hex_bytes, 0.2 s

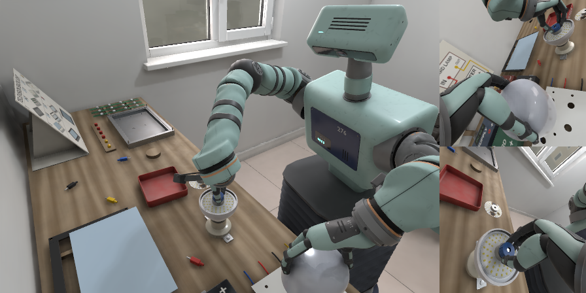R -3 467 495, -1 100 0, 17 0 99, 18, tips 10 23 104, 19 55 105, 4 54 104. L 159 398 259, 0 100 0, 100 0 -2, 81, tips 14 13 102, 18 -89 104, 4 -89 106. Base. Camera 591, 0 54 84, 100 0 0

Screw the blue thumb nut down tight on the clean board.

8087FC7FE7F57F399DF41800800800800800800800800800800800800800800800137800800800800800800800800800800800800
